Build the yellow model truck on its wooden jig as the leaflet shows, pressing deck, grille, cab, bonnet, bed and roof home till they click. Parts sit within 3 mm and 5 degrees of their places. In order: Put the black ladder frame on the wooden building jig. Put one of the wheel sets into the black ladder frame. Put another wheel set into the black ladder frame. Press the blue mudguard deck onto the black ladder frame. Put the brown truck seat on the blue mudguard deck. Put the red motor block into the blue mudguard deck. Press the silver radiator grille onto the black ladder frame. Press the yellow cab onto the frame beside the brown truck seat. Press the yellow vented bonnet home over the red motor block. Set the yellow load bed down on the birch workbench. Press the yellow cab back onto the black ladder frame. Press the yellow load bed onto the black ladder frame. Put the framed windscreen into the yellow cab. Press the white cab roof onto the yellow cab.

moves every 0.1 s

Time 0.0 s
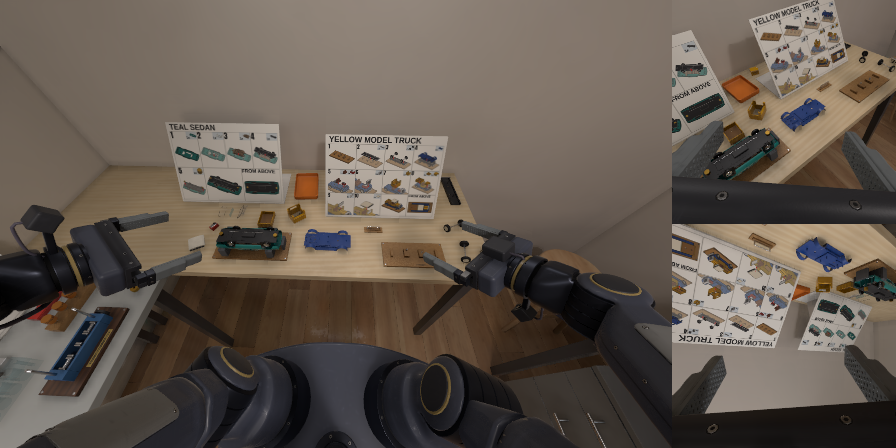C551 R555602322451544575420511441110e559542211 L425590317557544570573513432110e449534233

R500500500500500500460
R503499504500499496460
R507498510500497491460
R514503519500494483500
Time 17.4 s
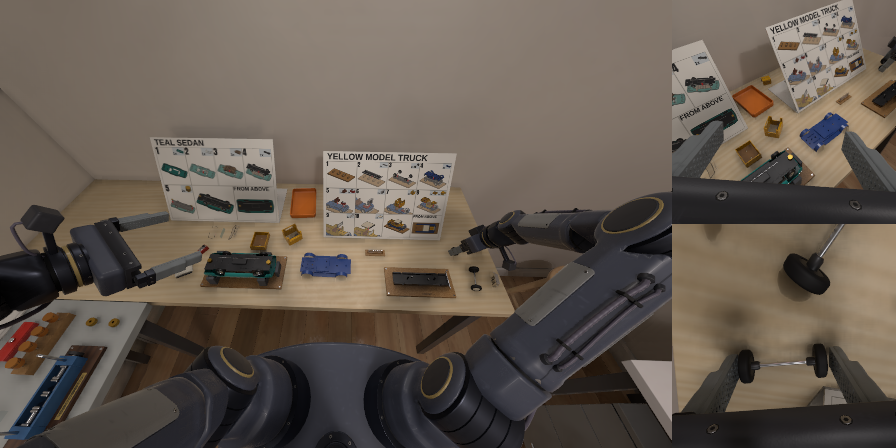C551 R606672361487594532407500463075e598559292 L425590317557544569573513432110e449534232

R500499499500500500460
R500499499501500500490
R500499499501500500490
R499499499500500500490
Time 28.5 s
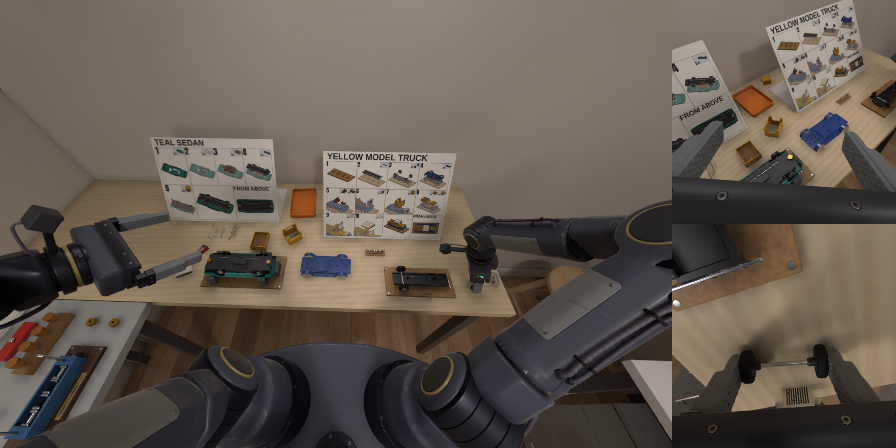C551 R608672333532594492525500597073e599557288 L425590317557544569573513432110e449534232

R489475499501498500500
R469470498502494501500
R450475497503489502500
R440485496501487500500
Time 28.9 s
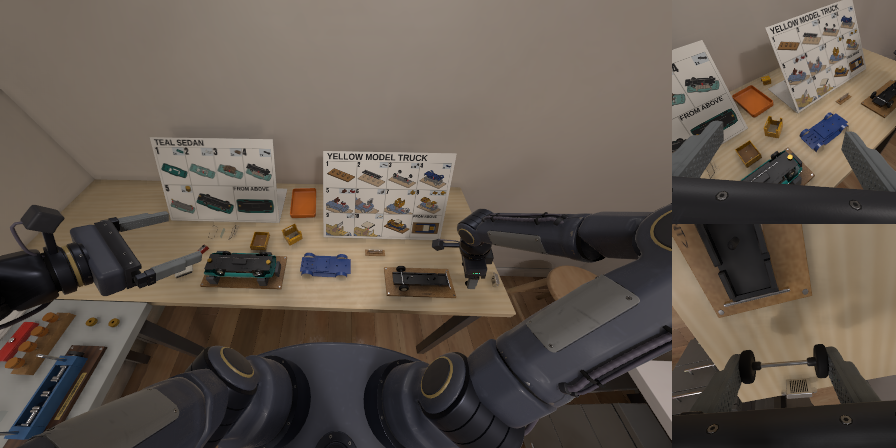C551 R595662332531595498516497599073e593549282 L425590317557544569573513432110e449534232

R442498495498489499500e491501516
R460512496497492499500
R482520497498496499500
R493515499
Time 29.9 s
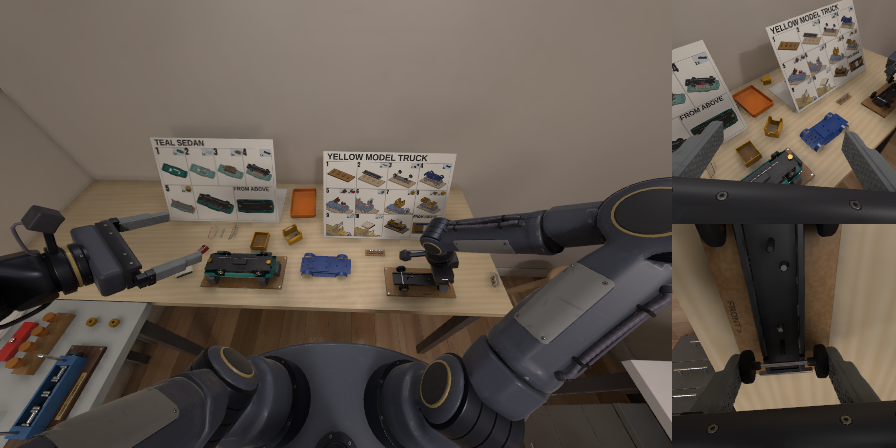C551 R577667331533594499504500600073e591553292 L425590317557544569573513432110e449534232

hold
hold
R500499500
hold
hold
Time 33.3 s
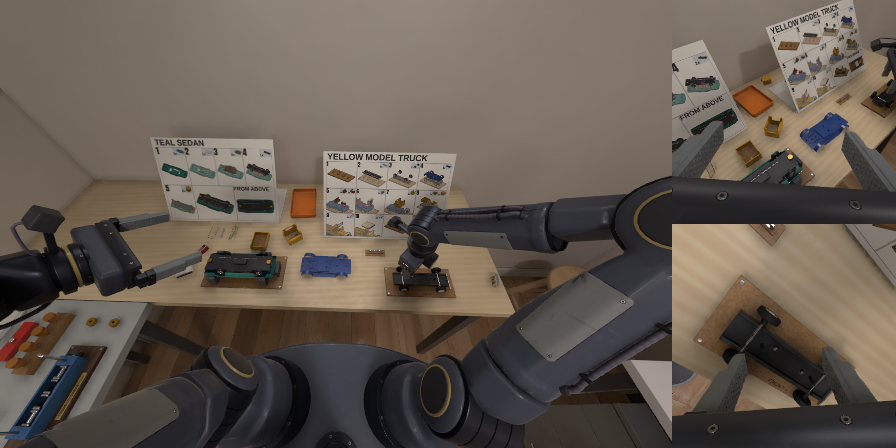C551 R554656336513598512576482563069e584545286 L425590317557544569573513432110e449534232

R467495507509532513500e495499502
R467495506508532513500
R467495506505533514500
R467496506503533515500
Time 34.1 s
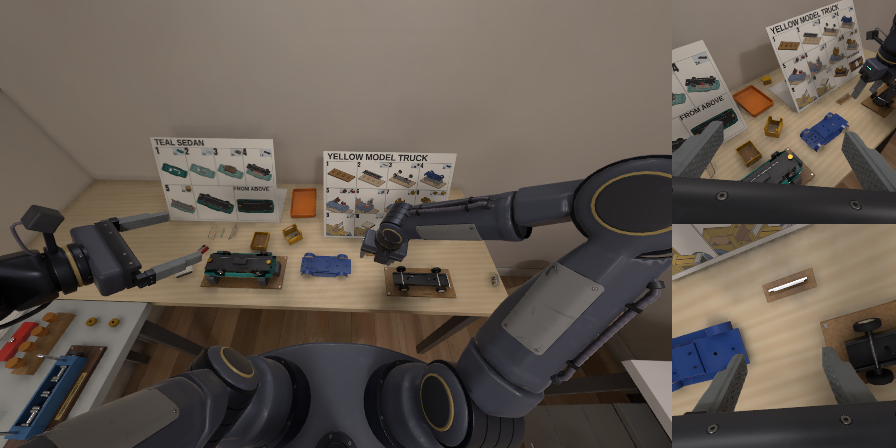C551 R525654341491598519594515469069e575545292 L425590317557544570573513432110e449534232

R467505504491532512500
R467505504491532512500e488508520
R468505503490532512500
R468505503489532511500
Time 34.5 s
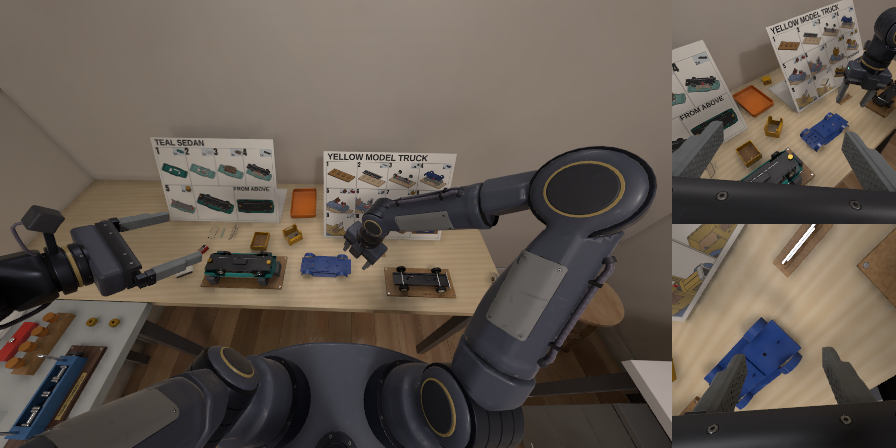C551 R510657343481597512564522427069e570548301 L425590317557544570573513432110e449534232

R467505504488533510500
R467505504488532509500
R468506504487531509500
R470507503487529508500
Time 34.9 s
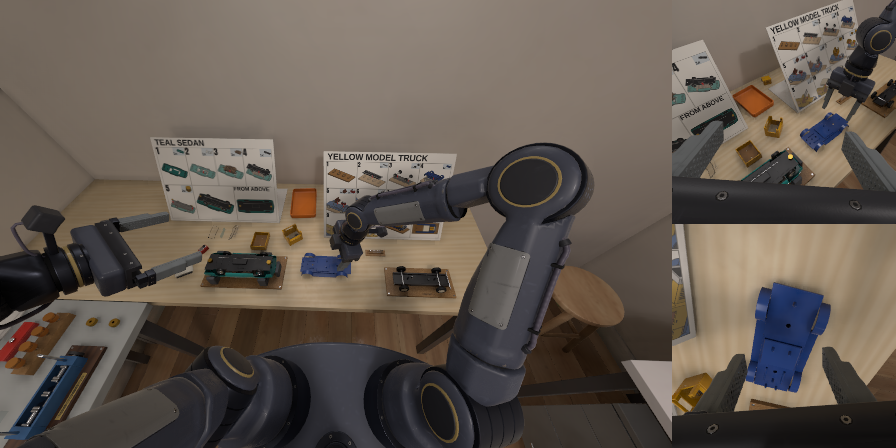C551 R496659345471596505519511403069e561552308 L425590317557544570573513432110e449534232

R477509502489522506500
R486510501494514504500
R494506500497507502500e498506506
Re501504503
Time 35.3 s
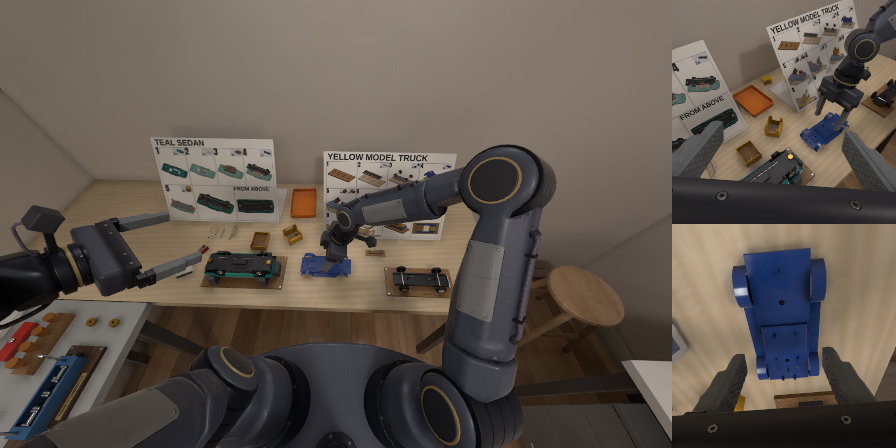C551 R489663346466594502495500400069e557555313 L425590317557544569573513432110e449534232

hold
hold
hold
hold
R500511498
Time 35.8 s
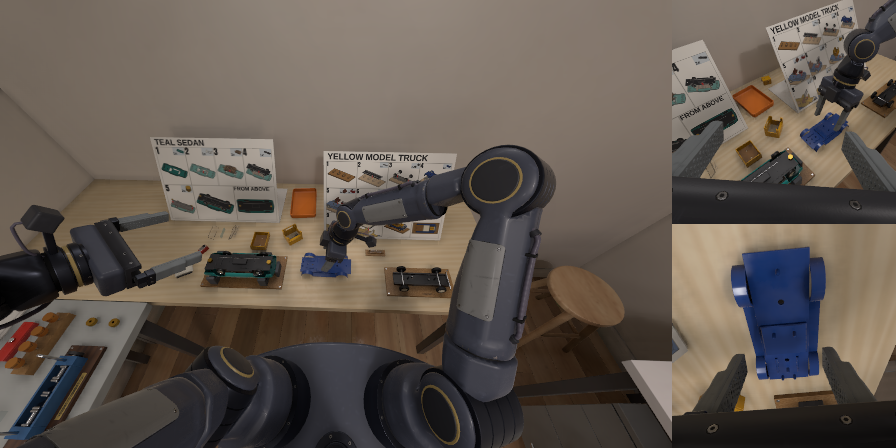C551 R489663346466594502495500400069e557555313 L425590317557544569573513432110e449534232

R500522498501500500500
R500524498
R500519498
R500510499
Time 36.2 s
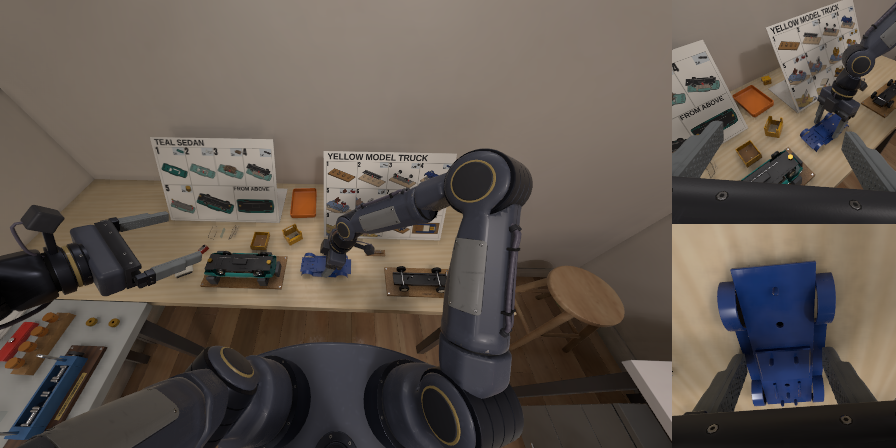C551 R489673346466594502495500400069e554559317 L425590317557544569573513432110e449534232

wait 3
R501500499500500500460
R501500499500500500460
R500499499500500500460
hold
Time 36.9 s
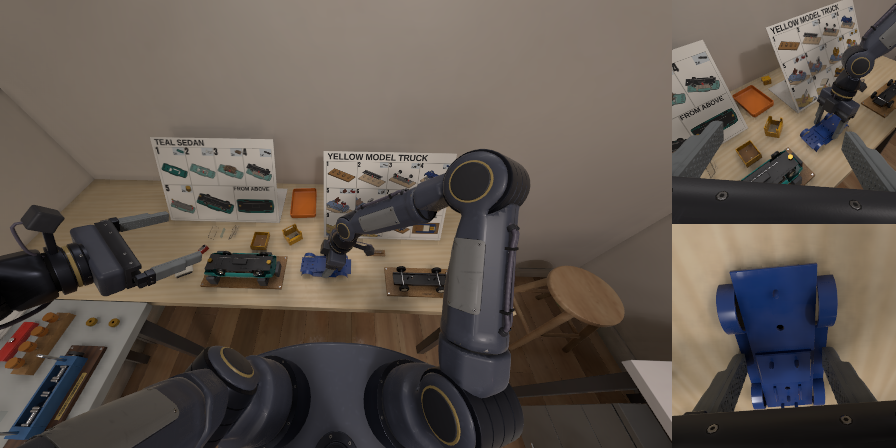C551 R489673346466594502495500400067e554560317 L425590317557544569573513432110e449534232

R500499499500500500460
R501499499500500500460
R501499499500500500490
R501500499500500500490
R500500499500500500490
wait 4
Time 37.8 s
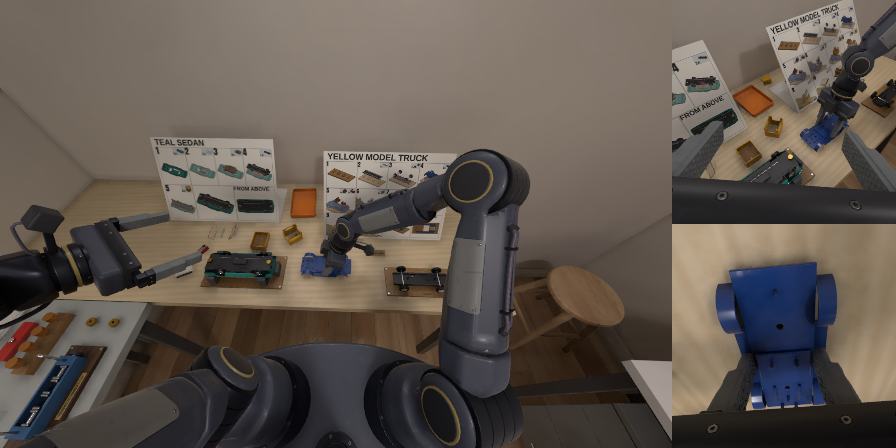C551 R489673346466594502495500400053e553560317 L425590317557544569573513432110e449534232

R501487499501499500500
R502473498502496499500
R506460495505489498500e516481480
R511455492508481496500
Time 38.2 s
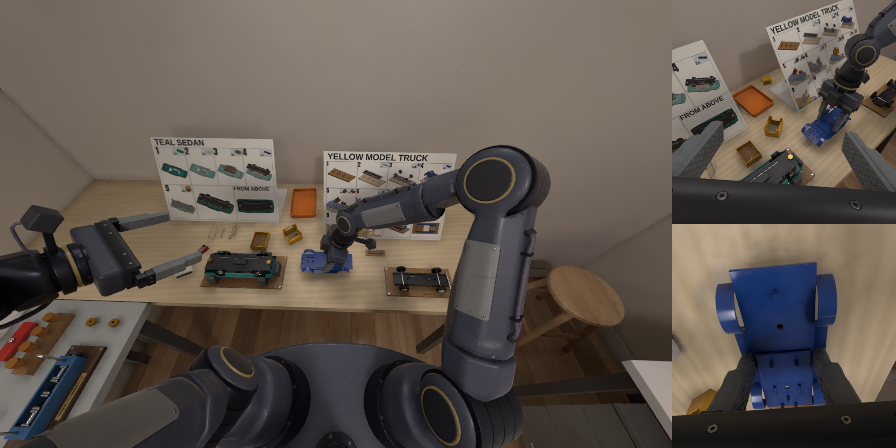C551 R490663345468595503503504400053e557555312 L425590316557544569573513432110e450534232

R518465489511474494500
R521481486512469493500
R522491485512468492500
R522494485512468492500
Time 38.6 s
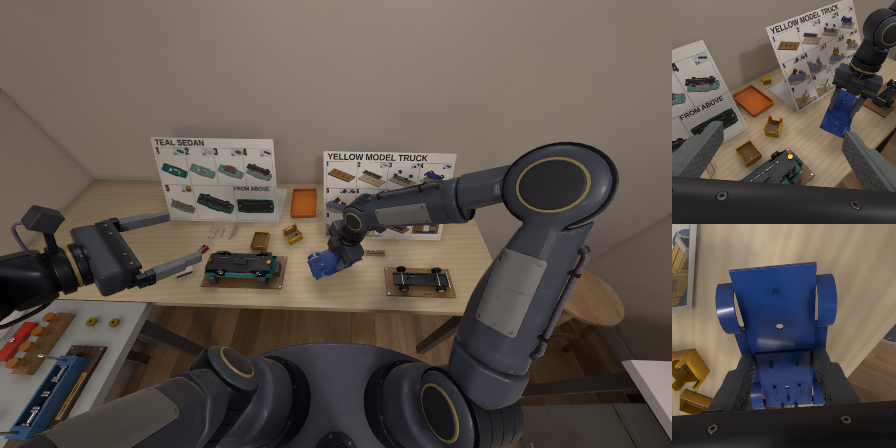C551 R498653340475597507545518413053e564548302 L425590317557544569573513432110e449534232

R523495485511467491500
R523496485510467491500e514495486
R523496484510467490500e514495485
R523496485509467490500
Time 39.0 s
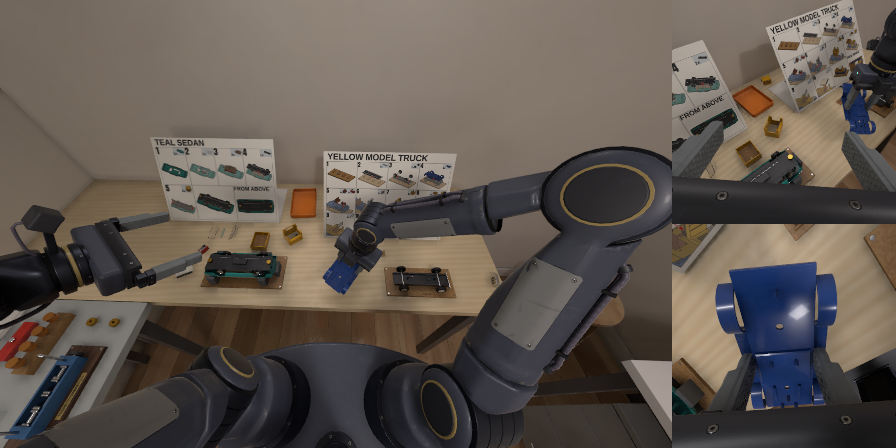C551 R508651333483598513583521449053e570545295 L425590317557544569573513432110e449534232

R524496487508466489500
R524498490506467488500
R525499493504467487500
R526500497501467487500
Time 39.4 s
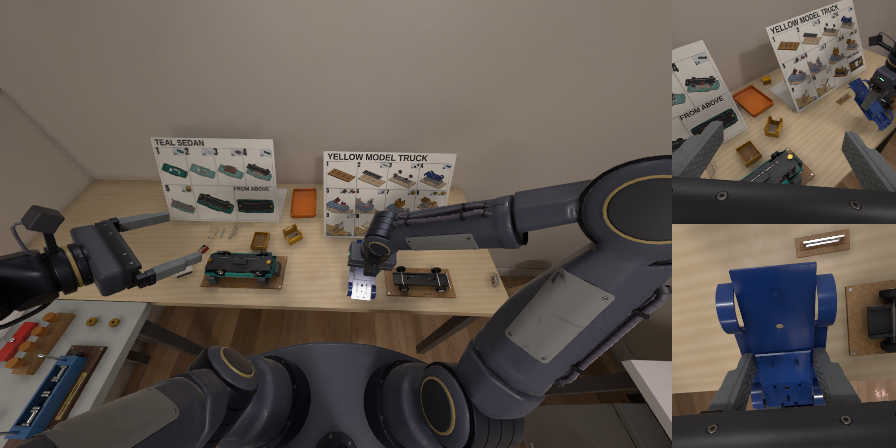C551 R518650329493598516600507498053e574543289 L425590317557544569573513432110e449534232

R528502501499467487500
R529504505497467487500
R529505508495467486500
R529505509494467486500
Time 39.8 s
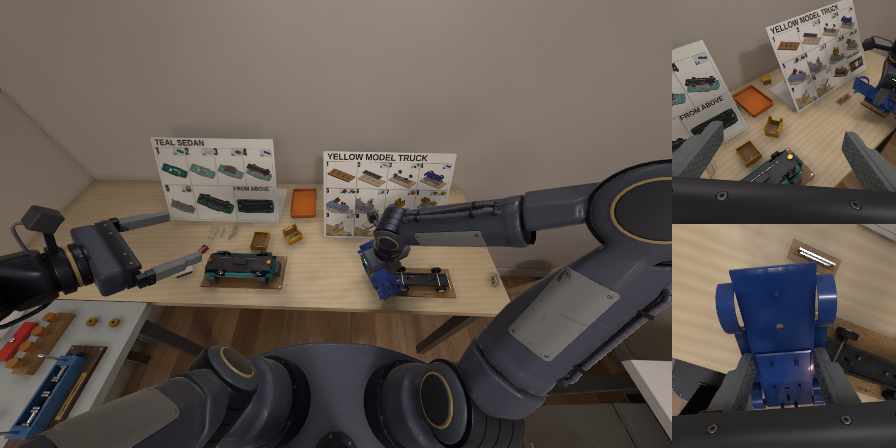C551 R531652331506599512588489547053e578545291 L425590317557544569573513432110e449534232

R530505509492467487500e510511511
R529505509491468488500e510512512
R529505509490468489500
R529504508489467489500
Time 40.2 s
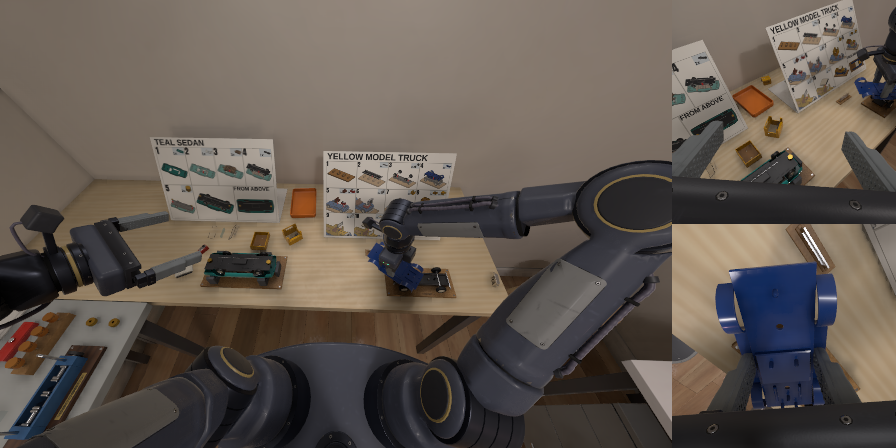C551 R543654335519598504553486584053e582550295 L425590317557544569573513432110e449534232

R529504508489468490500
R527505508488470491500
R522505506490476492500
R515505504493484495500
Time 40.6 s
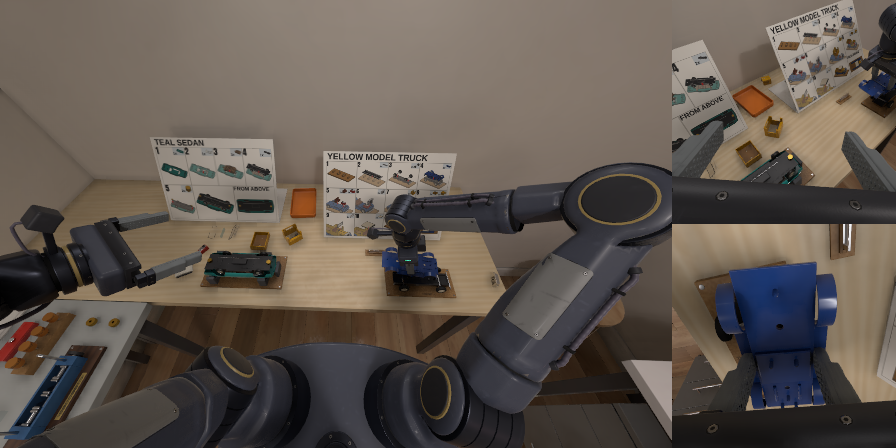C551 R555657339532595499511497599053e584554300 L425590317557544569573513432110e449534232

R507503502496492498500
R502500500499498499500
hold
hold
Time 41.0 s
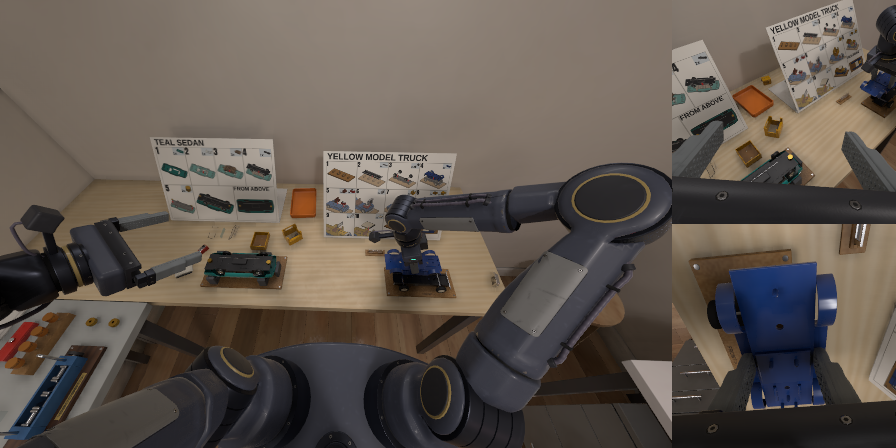C551 R557657340534594498504501600053e584555301 L425590317557544569573513432110e449534232

hold
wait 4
R505502491
R511506483
R514507480501499500500
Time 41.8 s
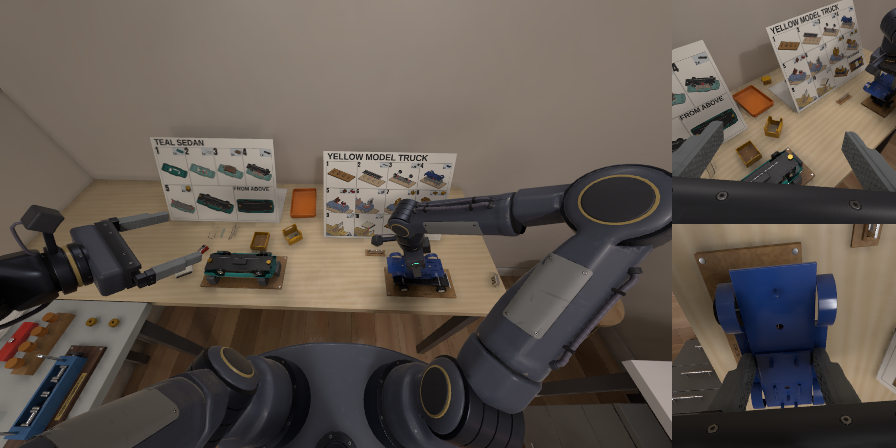C551 R559659336534594498504501600053e585554299 L425590317557544569573513432110e449534232

R513506482
R509508487
R504510494e505505503
R501509498e504507506
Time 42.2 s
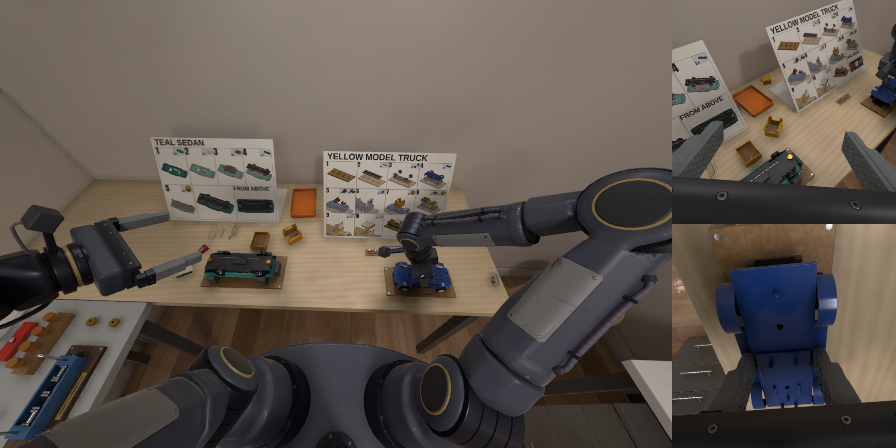C551 R563663331534594499503500600053e587553297 L425590317557544569573513432110e449534232

R500508499
R500508499
R500508499
R500506499
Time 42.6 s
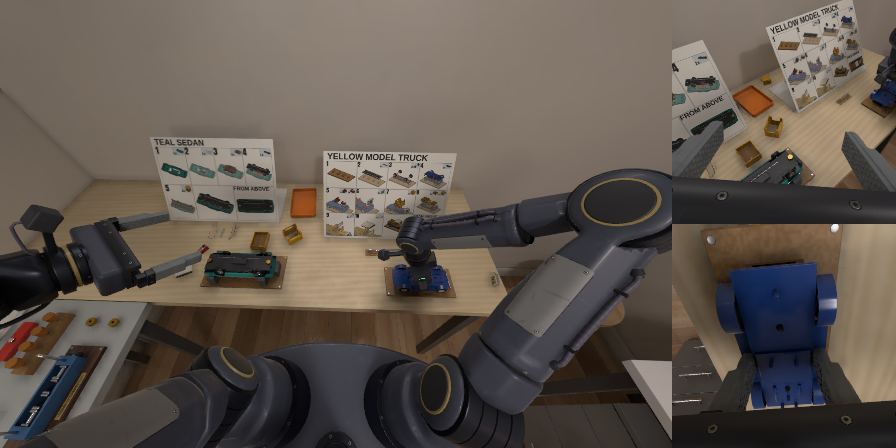C551 R563666331534594499503500600053e588556299 L425590317557544569573513432110e449534232

R500504499
R500504499
R500505499
hold
R500505499500500501500
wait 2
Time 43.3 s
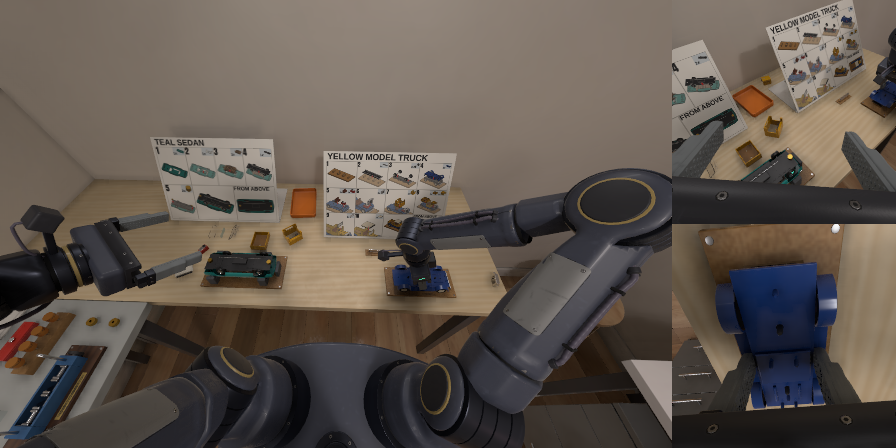C551 R563667331534594499503500600053e588556300 L425590317557544570573513432110e449534232

R500500498
R500496498
R500495498
hold
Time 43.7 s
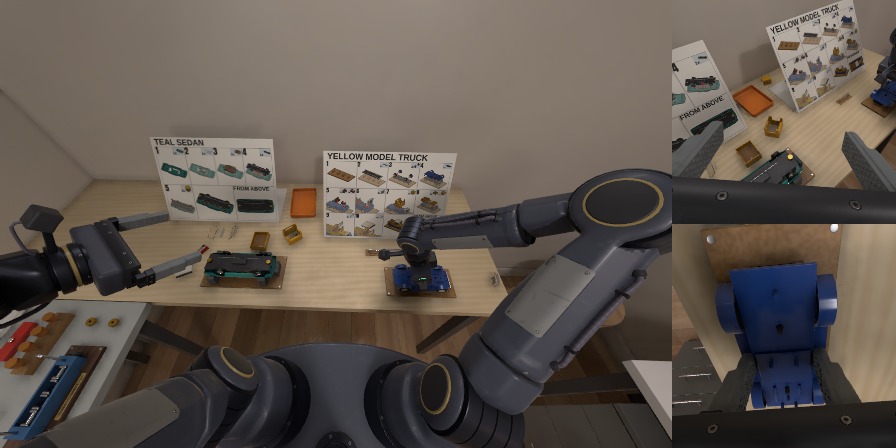C551 R563666331533594499503500600053e588555298 L425590317557544569573513432110e449534232

hold
hold
R499501498
R499503498500500500514
R500503498500500500513
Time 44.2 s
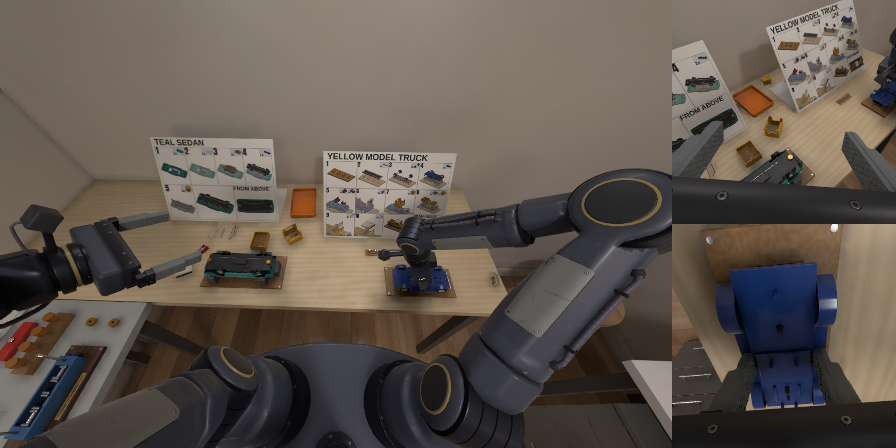C551 R563666331534594499503499600053e588555299 L425590317557544569573513432110e449534232

hold
hold
hold
hold
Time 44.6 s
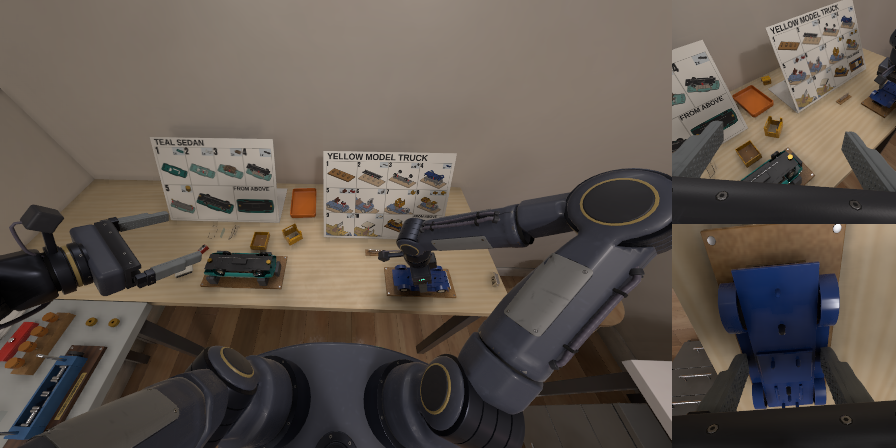C551 R563667331534594499503500600066e588556299 L425590317557544569573513432110e449534232

hold
hold
R499489500500501500500
R496476502502504501514
R489466507507513504500
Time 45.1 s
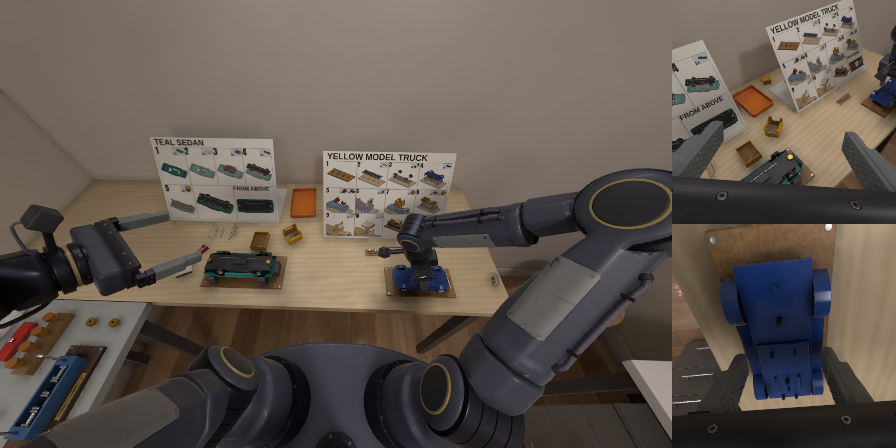C551 R562662331533594499506499600066e587553296 L425590317557544569573513432110e449534232

R482462511511522507500
R477463514513527509500
R476467515512529511500
R476470516511530511500
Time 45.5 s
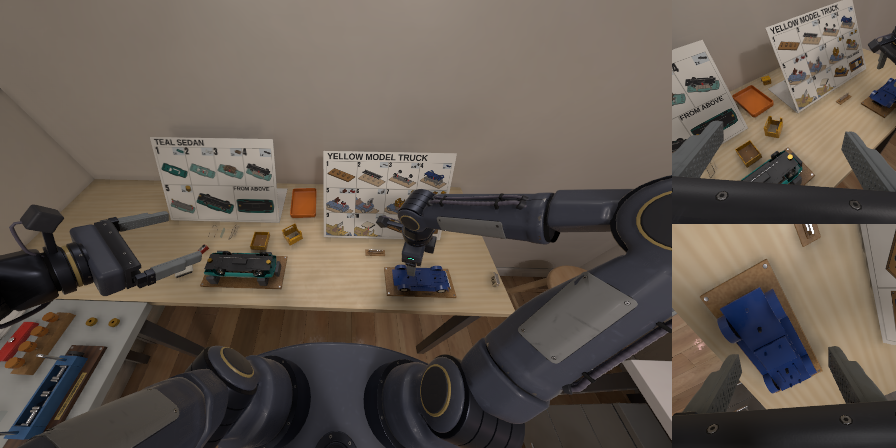C551 R553646337521598506544485588080e584545286 L425590317557544569573513432110e449534232

R476472516509530511500
R475473516508531511500e497496497
R475474515506532511500
R476476515504532510500
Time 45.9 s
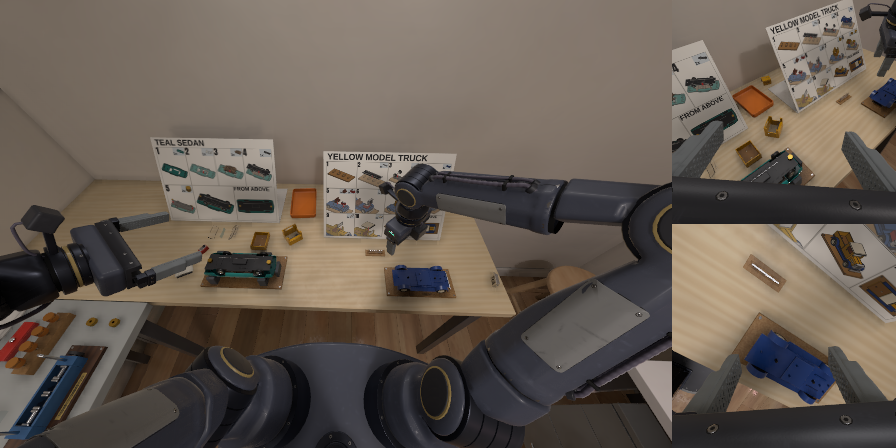C551 R542635344509599511581486556080e582544284 L425590317557544569573513432110e449534232

R476478515502532509500
R477479514501532509500
R478480514500530509500
R483484510500523507500
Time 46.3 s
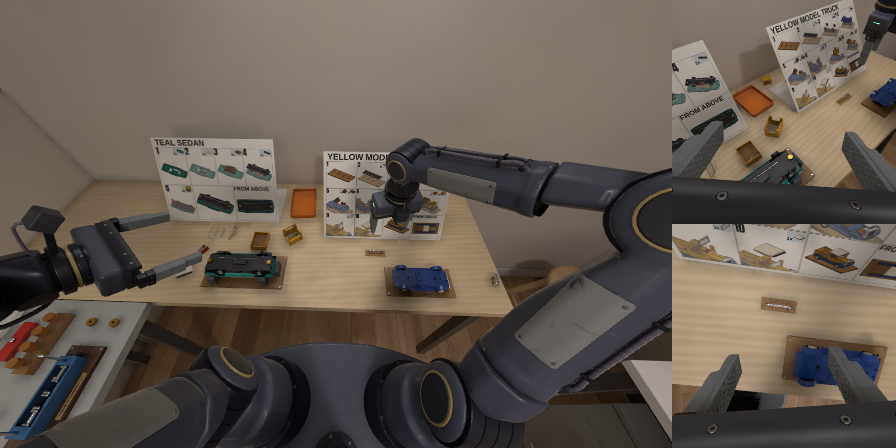C551 R532626351501599510599498513080e579543287 L425590317557544570573513432110e449534232

R488489507500516504500
R494495503500508502500
hold
hold
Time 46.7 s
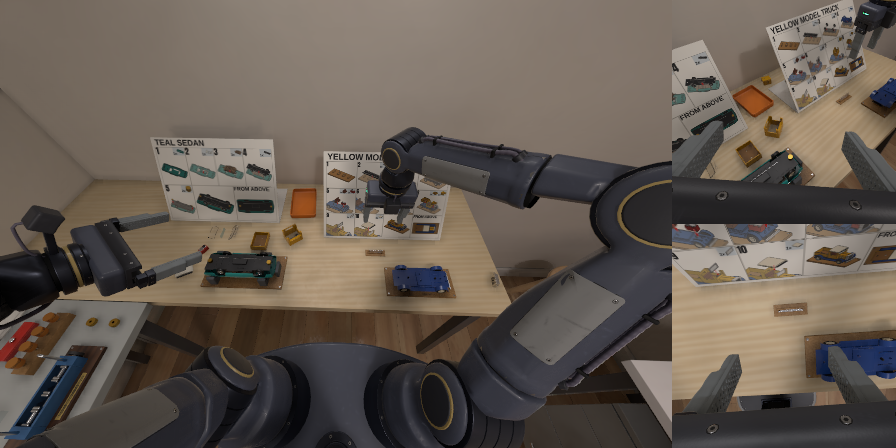C551 R529623353498600510600502498080e577543288 L425590317557544569573513432110e449534232

R500499499500500500500
hold
R500497499 L500497499
R501492499e502493500 L500491499e500493500
R500484499e502485500 L500484499e500484500
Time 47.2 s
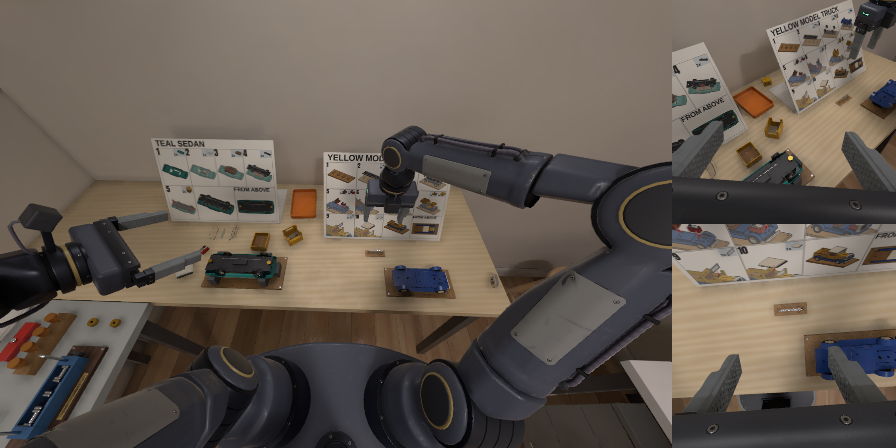C551 R529622353498600510600502497080e577545288 L425589317557544569573513432110e449535232

R500477499e501479500 L500477499e501479499
R500474499e500478498 L500474499e502479499
R500474499e500478498 L501475499e501479499
R500479499e500480500 L501479498e500480500
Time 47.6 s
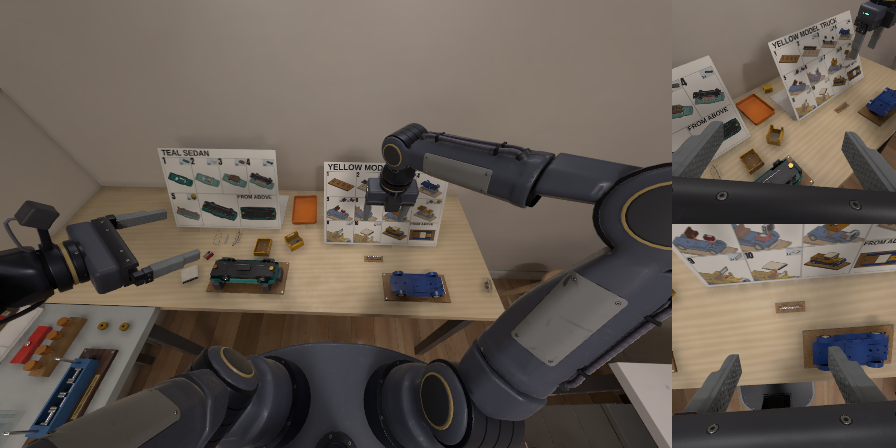C551 R529621353498600510600502498080e577544288 L425588317557544569573513432110e450535232

R500479499e500480500 L500479499e500480500
R500480499e500480500 L500480499e499480500
R500482499e500480501 L500483499e499480501
R500488499e501482502 L500487499e498480502
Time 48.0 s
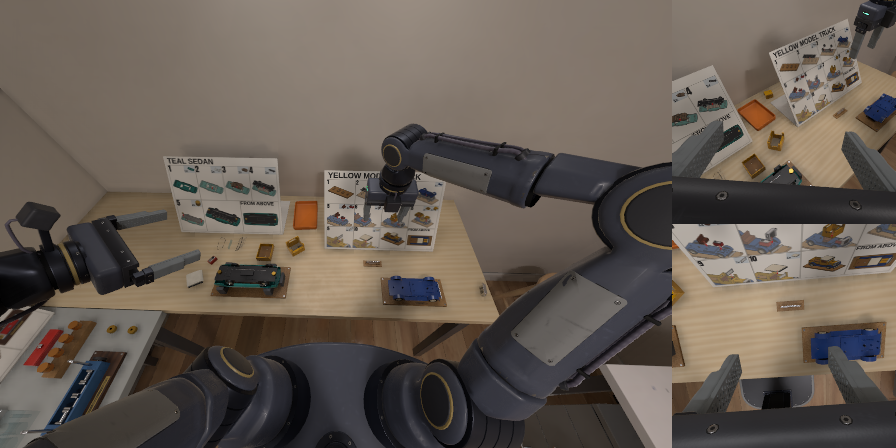C551 R529622353498600510600502497080e577544288 L425589317557544569573513432110e450535232

R501495499
hold
R500499499
hold
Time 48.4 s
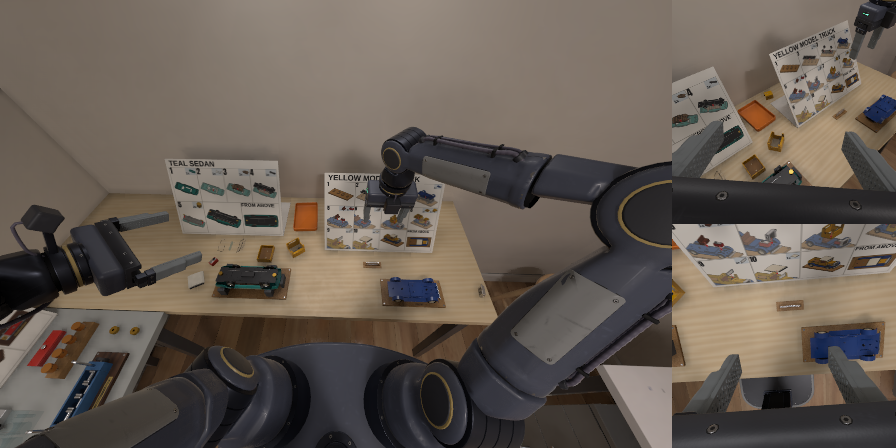C551 R529623353498600510600502497080e578544289 L425590317557544569573513432110e449534232

hold
B501500500
B508498500
B518496500
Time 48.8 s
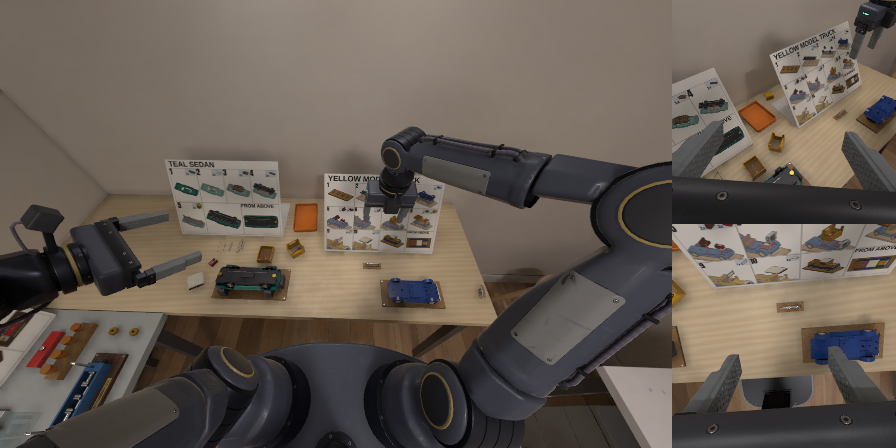C551 R529622353499599510600502497080e578544289 L425590317557544570573513433110e449534232

B529493500
B539490499
B548488499
B556487499
